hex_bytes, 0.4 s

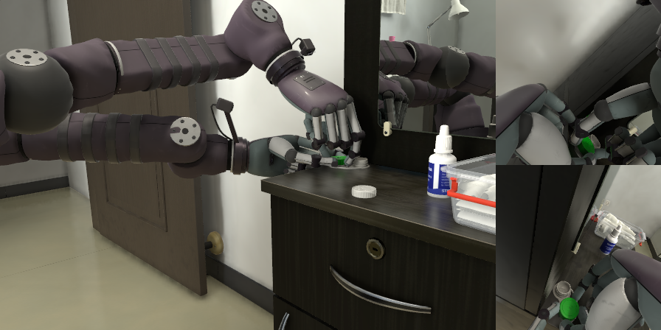R 139 150 720, 22 96 14, 62 -2 -78, 15, tips 15 19 139, 15 64 140, 7 35 78, -9 33 68, -22 32 61. L 138 156 728, 82 12 -56, -56 0 -83, 12, tips 15 -22 139, 15 -60 140, 7 -38 65, -9 -37 58, -23 -36 52. Camera 789, -1 21 98, 100 4 0

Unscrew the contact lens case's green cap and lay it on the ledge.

800800800800800800E788048278048137C97F480080080C80080680880080080C800800800800800800FFF800800800800800800800800800800800800800800800
